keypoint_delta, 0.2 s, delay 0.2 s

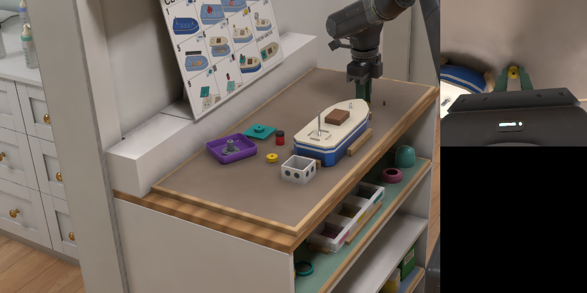R 310 823 1745, 0 100 0, 57 0 82, 23. Base. Camera 857, -4 47 88, 100 8 0

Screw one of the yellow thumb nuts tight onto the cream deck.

R499486499515500518484500483 B500500500
